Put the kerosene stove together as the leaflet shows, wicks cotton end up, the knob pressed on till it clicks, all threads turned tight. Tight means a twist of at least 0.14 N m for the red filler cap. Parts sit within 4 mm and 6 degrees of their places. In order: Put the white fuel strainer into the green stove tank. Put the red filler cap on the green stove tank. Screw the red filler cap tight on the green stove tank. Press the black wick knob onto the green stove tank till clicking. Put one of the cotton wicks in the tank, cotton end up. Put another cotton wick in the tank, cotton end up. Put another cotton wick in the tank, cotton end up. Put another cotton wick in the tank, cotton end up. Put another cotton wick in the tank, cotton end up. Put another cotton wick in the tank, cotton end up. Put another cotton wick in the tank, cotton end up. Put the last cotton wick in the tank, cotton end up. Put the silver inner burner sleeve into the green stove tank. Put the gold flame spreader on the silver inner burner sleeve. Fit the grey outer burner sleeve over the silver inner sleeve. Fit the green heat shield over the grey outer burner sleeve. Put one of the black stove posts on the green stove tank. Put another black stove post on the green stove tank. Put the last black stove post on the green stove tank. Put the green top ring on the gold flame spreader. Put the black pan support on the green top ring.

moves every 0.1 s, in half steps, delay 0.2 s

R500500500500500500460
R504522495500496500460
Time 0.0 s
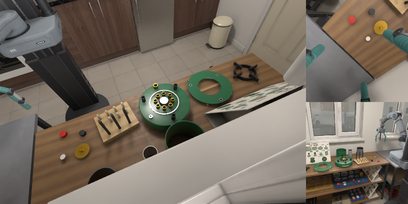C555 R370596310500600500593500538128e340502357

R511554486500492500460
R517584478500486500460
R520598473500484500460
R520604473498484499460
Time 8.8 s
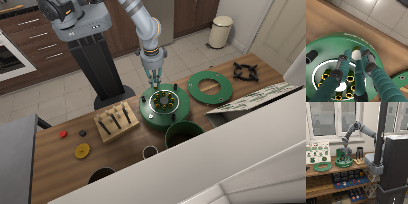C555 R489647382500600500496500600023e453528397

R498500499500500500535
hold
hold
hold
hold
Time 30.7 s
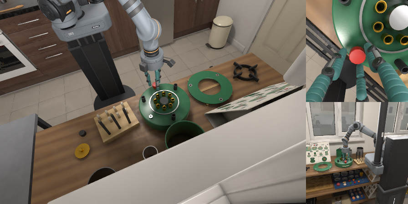C555 R489648382500600500546500411044e454529397

R500500500500398500500
R500500500500398500500
R500500500500404500500
R500500500500440500500
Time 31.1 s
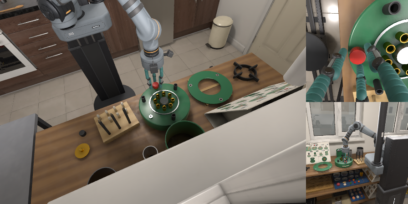C555 R489648382500600500595500468044e454529397

hold
R500500500500498500500
hold
R500500500500500500487
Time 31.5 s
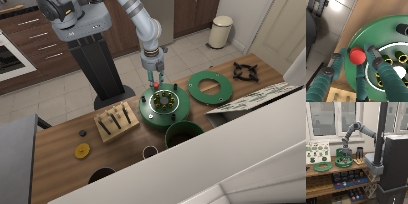C555 R489648382500600500600500504044e453529397

hold
hold
hold
hold
hold
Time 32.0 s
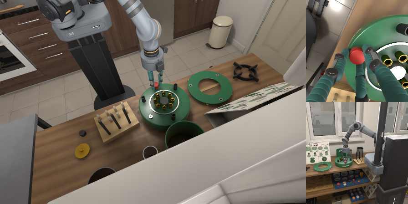C555 R489648382500600500600500504035e453529397

R499500502500506500496
R499500502500536500500
R499500502500570500500
R499500502500586500500
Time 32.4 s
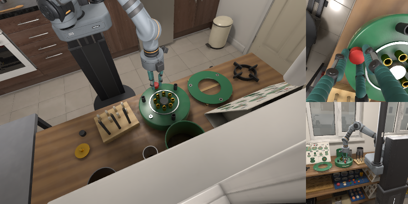C555 R489648382500600500600500499034e453529397

R499500502500588500500
R499500502500588500500
R499500502500586500500
R499500502500576500500
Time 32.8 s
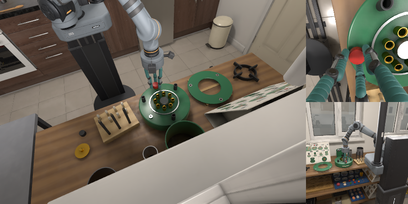C555 R489648382500600500585500448034e454529397

R499500502501566498500
R499500502501560498500e494506498
R499500502500560500500
R499500502500560500500
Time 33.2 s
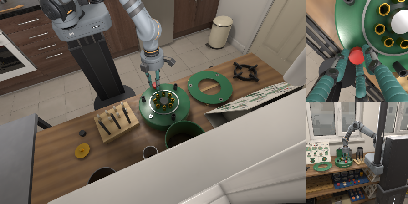C555 R489648382500600500539500408034e455528397

R499500502500560500500
R499500502500560500500
R499500502503560500500
R499500502503542500500
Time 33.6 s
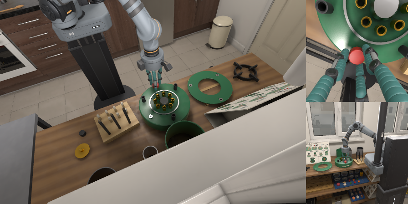C555 R489648382500600499504499400034e454529397

hold
hold
hold
R499500502500502500510
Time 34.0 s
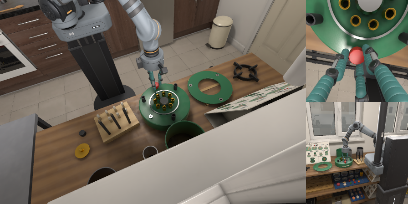C555 R489648382500600500476500403034e454529397

hold
hold
R501500498
R501482498500498500500
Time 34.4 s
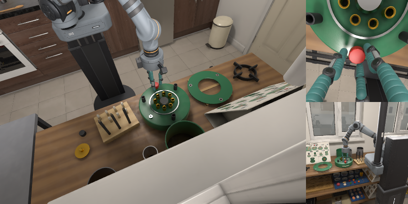C555 R489648382500600500475500403044e454529397

R500450500500496500500
R483438490500490500500
R450458470499482502500
R423484453499476502500
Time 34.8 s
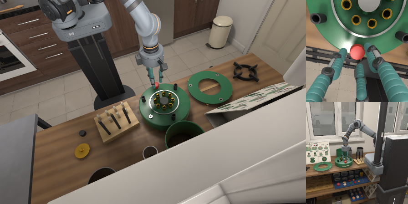C555 R489641382501600500477500403044e452525397

R412502447502474501500
R410508446502474501500
R410510446500474500500
R410510446500476500500
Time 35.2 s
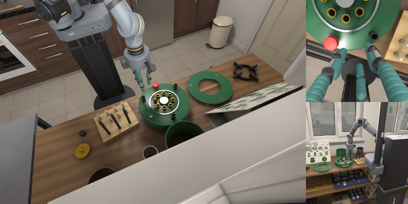C555 R472638372500600500495500400044e441519392

R409510445499476502500
R409512445499474502500
R410512446502474501500
R410510446502476501500
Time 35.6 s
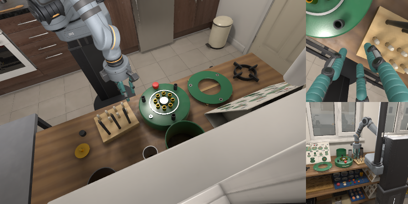C555 R453640361500600500514499401044e429518383

R410510446499476502500
R410510446499474502500
R410510446500474500500
R410510446500474500500
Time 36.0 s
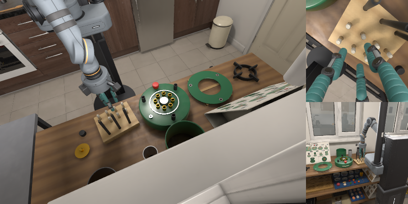C555 R436643351500600500530500405044e416519375

R408510447499474502500
R409510445499476502500
R410510446499476502500
R414518448498474499500
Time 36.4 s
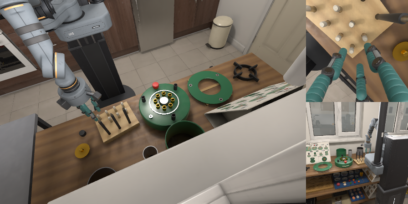C555 R416645339500600500548500413044e402521367

R419530452498474499500
R440546463499478502500
R473560483499480502500
R498552496499486502500
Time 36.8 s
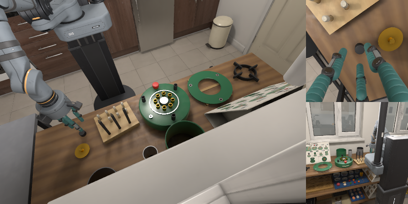C555 R396650327501600500566500424044e388527360

R502524501
hold
hold
hold
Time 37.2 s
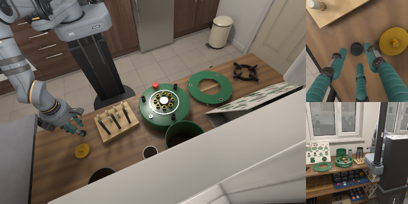C555 R394659326500600501572501430044e387535356

R503512500498500499508
R503526502e498520499
R500538503e499532494
R499540502e502532491
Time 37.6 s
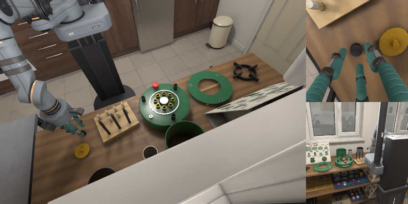C555 R394660326500600500571500430047e387535356

R500526500e500524493
hold
hold
R499500502
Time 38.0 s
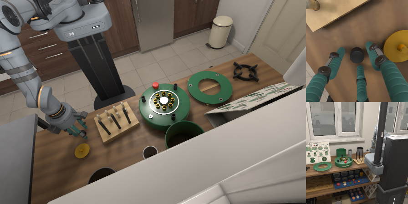C555 R394667326500600500571500430052e387541354

R500500500500498500471
hold
R500500500500500500500
hold
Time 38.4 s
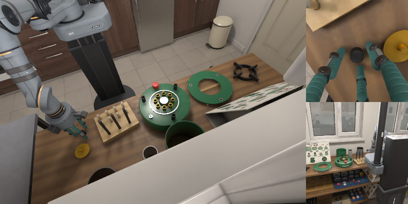C555 R394667326500600500572500431051e387541354

hold
hold
hold
hold
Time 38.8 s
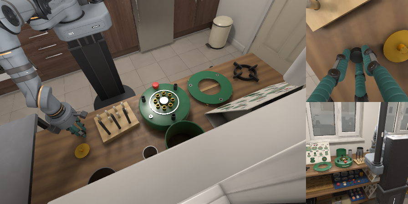C555 R394667326500600500572500430029e387541354

R500494500500500500493
R500462500500496500504
R503428502500492500500
R518412513500488500500
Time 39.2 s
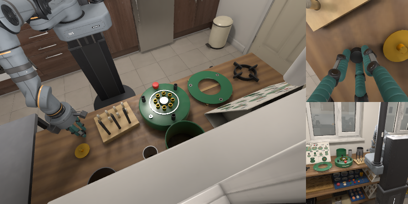C555 R394665326500600500572500431028e387541354

R539416524502484501500
R567442540502482501500
R591472552502482501500
R600488557502482501500
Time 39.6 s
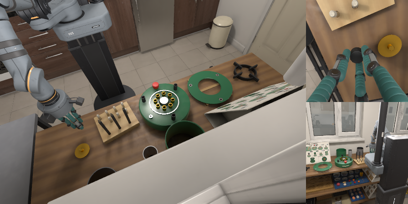C555 R400648329500600499578499438028e388527361

R599492558503482500500
R599492558503482500500
R598492555501482498500
R602492551500482500500
